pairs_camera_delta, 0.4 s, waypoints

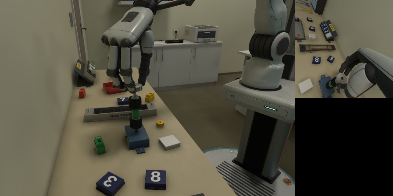R -35 -42 539, 1 91 40, -60 33 -73, 35, tips 22 36 177, 34 91 178, 9 93 178, -15 60 79, -31 59 72. Camera 366, -1 -92 -40

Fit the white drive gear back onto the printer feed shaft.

position x=+0 y=+23 z=+10 rotation rx=+0.0 ry=-1.4 rz=-0.6 grip=-15 thumb thumb_x=+1 thumb_y=+18 thumb_z=-5 index index_x=-1 index_y=-8 index_z=-2 middle middle_x=+0 middle_y=-9 middle_z=-2 ring ring_x=+0 ring_y=+0 ring_z=+0 little little_x=+1 little_y=+0 little_z=+1
